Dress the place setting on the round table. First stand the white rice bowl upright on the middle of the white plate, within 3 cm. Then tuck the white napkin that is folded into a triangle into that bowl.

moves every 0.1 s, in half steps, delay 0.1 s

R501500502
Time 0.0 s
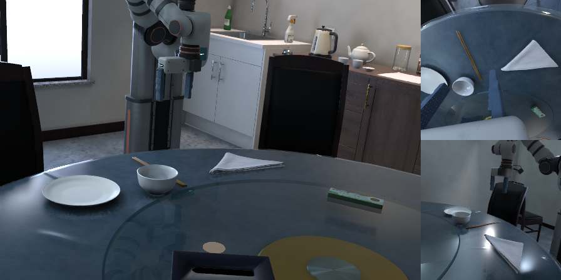C517 R490590637500600500574500567096e438499658

R502498499
R501494493498506497500
R500490479494514494500
R497484463492520491500
R495476446491528484500
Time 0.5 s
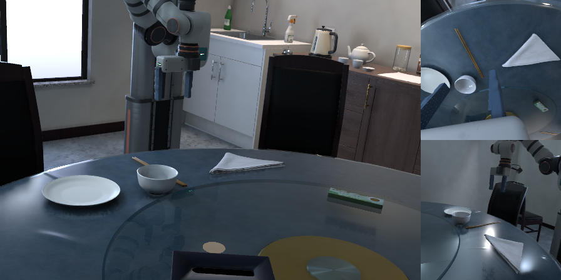C517 R490589634503600497579499562096e436500658

R490472432491538480500
R482474423490548478500
R474476416491556475500
R464480412493562472500
R456490410499568470500
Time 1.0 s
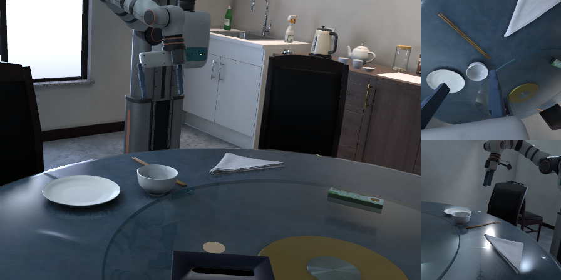C517 R485582613521597484596483524096e420512656

R450506411504574470500
R448524419508576470500
R452540431515576469500
R461556444522574469500e492616493
R474572457526572474500e506608494
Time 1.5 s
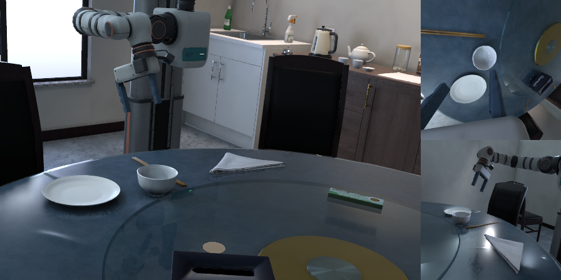C517 R470589590535590474575456450096e408546654

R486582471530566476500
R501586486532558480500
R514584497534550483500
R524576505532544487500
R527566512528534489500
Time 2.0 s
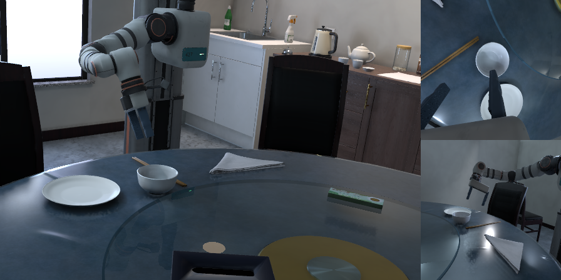C517 R471612586540590482529469409096e417570653

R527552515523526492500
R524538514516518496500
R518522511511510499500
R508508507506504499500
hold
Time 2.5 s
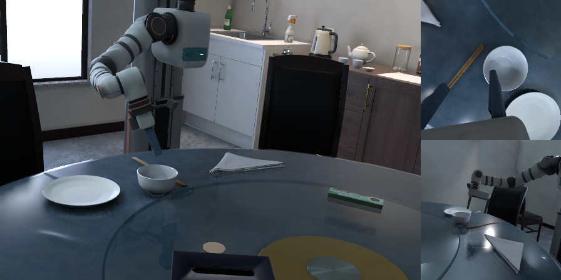C517 R476621588542590489513482402096e423577653

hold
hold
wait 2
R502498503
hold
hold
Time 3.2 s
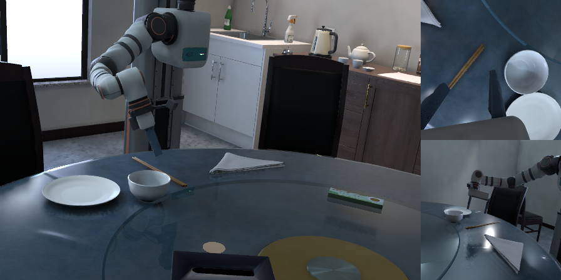C517 R476621588542590489513482402096e423577653

R499498498500500500460
R492498477498500501460
R486502455498500501460
R484508447500502500460
R485518449500502500474
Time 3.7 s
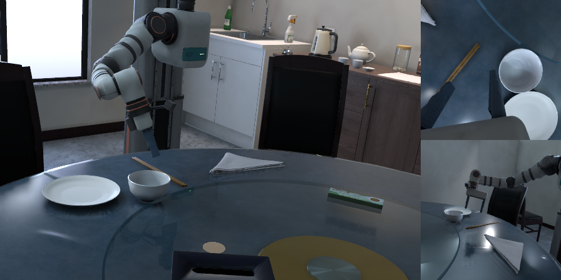C517 R474621583542590489513482403070e427577651

R493540467
R499558487495502503500
R500552500
R498538508497502502469
R497520511500500500500
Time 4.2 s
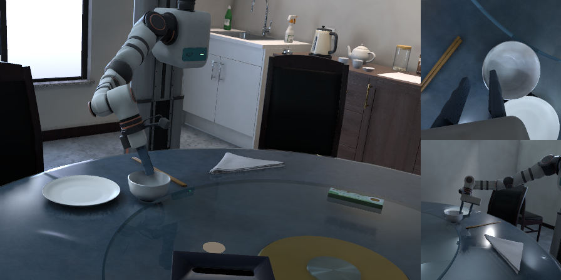C517 R473634576541590487512481403040e435578648

R500506512503498498500
R500500509
hold
hold
R499498503500500500486
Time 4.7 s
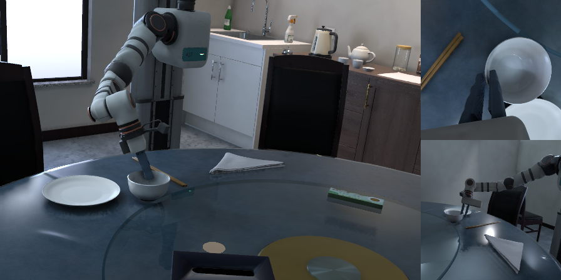C517 R472635577542590489513482403013e435579648

hold
hold
hold
hold
hold
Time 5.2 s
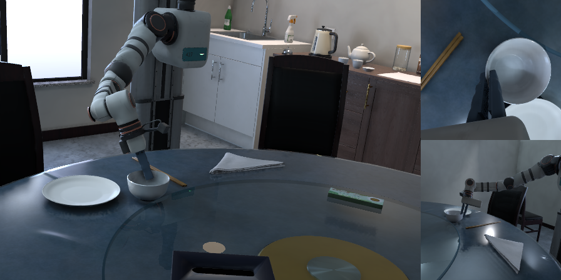C517 R472635577542590489513482403005e435578648

R500478504
R499454503500502500500
R496440500500510500500
R487438498500522500500
R467456491499528498500
R445478483499534498500
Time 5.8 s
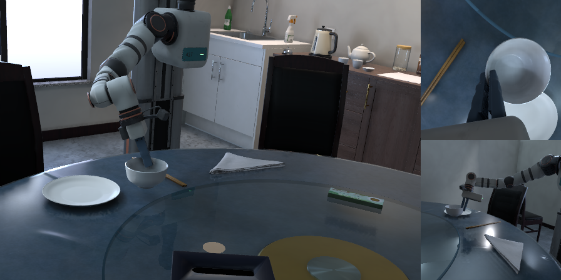C517 R470623577539591485502483402005e428575649

R417486475498544501500
R397484471498554501500
R397484473498552501500
R413488476498544501500
R440500483498534501500
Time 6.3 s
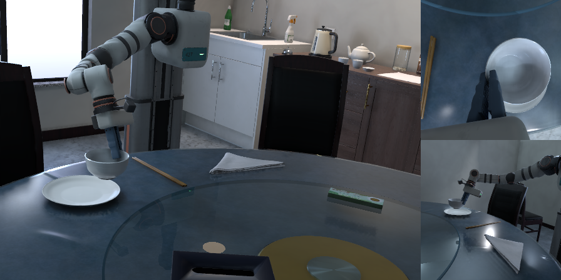C517 R446620569529590469459482410005e417568652

R465514490498524501500
R482528496498520501500
R492534502500520500500
R499522503
hold
